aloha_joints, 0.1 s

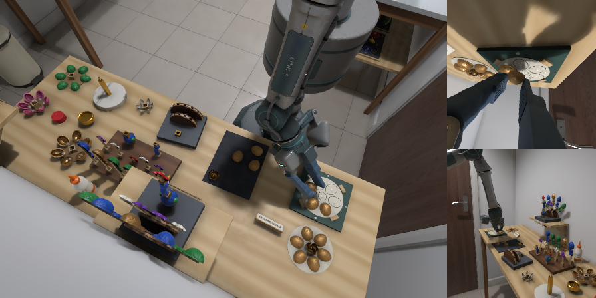R joints -3 54 113 -84 -48 23, 548 214 57, 17 75 -64, -95 30 9, 27. Torso joints 244. Base. Camera 872 79 699, -40 -20 -89, -49 87 3
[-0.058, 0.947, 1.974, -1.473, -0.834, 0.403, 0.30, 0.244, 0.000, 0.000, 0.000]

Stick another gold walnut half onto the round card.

[-0.076, 0.958, 1.969, -1.459, -0.835, 0.398, 0.23, 0.244, 0.000, 0.000, 0.000]
